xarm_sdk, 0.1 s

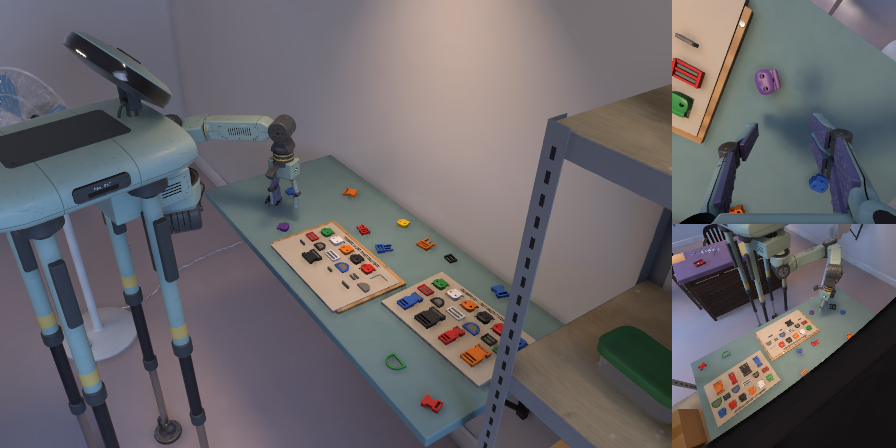R 605 23 68, 0 0 -100, -31 95 0, 64. Base. Camera -369 -1257 1042, 57 61 -55, 73 -68 0
arm.set_servo_cartesian([604.5, 23.3, 67.7, -179.9, -0.1, -161.7])
arm.set_gripper_position(456)
base.move(0.0, 0.0, 0.0)

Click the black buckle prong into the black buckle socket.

arm.set_servo_cartesian([627.2, 80.8, 62.7, -180.2, 0.2, -154.2])
base.move(-0.1, -0.1, 0.0)
